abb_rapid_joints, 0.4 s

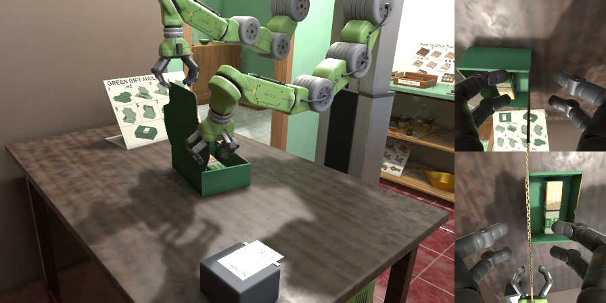R joints -14 31 67 16 67 -156 -99, 599 -63 315, -4 0 -100, -100 0 4, 51, tips 18 -34 135, 18 33 134, -18 34 135, -18 -33 134. L joints 10 24 24 58 86 -143 -123, 592 170 157, -2 -47 -88, 100 1 -3, 52, tips 19 35 135, 18 -34 134, -18 -33 135, -18 33 134. Torso joints 708. Base. Camera 1003 1071 544, -43 -83 -35, -89 45 2
T_ROB_R: MoveAbsJ [-14.2,30.8,67.3,15.6,67.2,-155.5,-99.2], vmax, fine, tool0;
T_ROB_R: g_MoveTo 51.3;
T_ROB_R: Set_thumb [18.3,-33.9,134.7];
T_ROB_R: Set_index [18.4,33.4,134.3];
T_ROB_R: Set_middle [-18.4,34.1,134.7];
T_ROB_R: Set_ring [-18.4,-33.2,134.0];
T_ROB_L: MoveAbsJ [9.8,24.4,24.2,58.4,85.6,-143.3,-122.8], vmax, fine, tool0;
T_ROB_L: g_MoveTo 52.2;
T_ROB_L: Set_thumb [18.7,34.7,135.3];
T_ROB_L: Set_index [18.4,-33.5,134.4];
T_ROB_L: Set_middle [-18.4,-33.5,134.6];
T_ROB_L: Set_ring [-18.4,33.2,134.3];
Set_torso [708.3];
Set_base [0.0,0.0,0.0];

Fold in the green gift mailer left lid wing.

T_ROB_R: MoveAbsJ [-14.4,28.8,64.9,17.5,63.6,-151.5,-102.6], vmax, fine, tool0;
T_ROB_R: g_MoveTo 34.3;
T_ROB_R: Set_thumb [18.3,-26.0,130.4];
T_ROB_R: Set_index [18.4,23.1,130.7];
T_ROB_R: Set_middle [-18.4,23.2,131.1];
T_ROB_R: Set_ring [-18.4,-22.9,130.9];
T_ROB_L: MoveAbsJ [6.2,22.8,24.5,60.5,83.8,-140.5,-121.5], vmax, fine, tool0;
T_ROB_L: g_MoveTo 34.2;
T_ROB_L: Set_thumb [18.7,26.3,131.0];
T_ROB_L: Set_index [18.4,-22.7,130.8];
T_ROB_L: Set_middle [-18.4,-23.6,131.0];
T_ROB_L: Set_ring [-18.4,22.5,130.6];
Set_torso [709.4];
Set_base [-0.1,0.0,0.0];
